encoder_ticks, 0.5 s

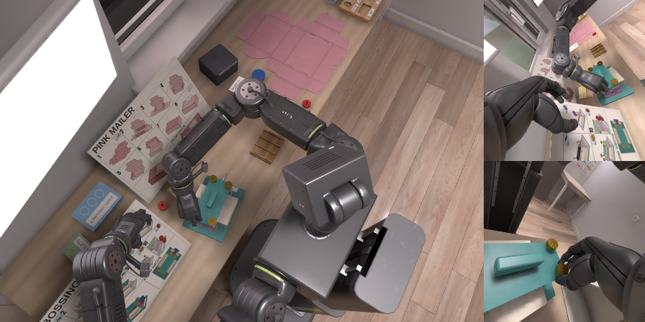R joints 84 14 -97 94 122 -64 -70, 363 81 113, -5 3 -100, -75 65 6, 16, tips 9 24 104, 18 53 105, 1 54 105, -8 33 49, -18 34 44. L joints 135 74 -112 120 125 -68 -23, 401 221 324, 0 0 -100, -38 92 0, 40, tips 12 -13 104, 20 -66 105, 6 -66 105, -8 -34 55, -18 -33 50. Torso joints 681. Base. Camera 123 236 1178, 19 -34 -92, -85 -53 2
3009,2212,944,3115,3437,1315,1247,16,9,24,104,18,53,105,1,54,105,-8,33,49,-18,34,44,3579,2892,770,3414,3465,1279,1784,40,12,-13,104,20,-66,105,6,-66,105,-8,-34,55,-18,-33,50,681,0,0,2048

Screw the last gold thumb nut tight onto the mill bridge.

3020,2251,929,3179,3389,1419,1384,1,19,58,87,17,34,98,4,36,96,-8,34,48,-18,34,43,3579,2892,770,3413,3465,1279,1782,40,13,-12,104,20,-66,105,6,-66,105,-8,-34,55,-18,-33,50,681,0,0,2048
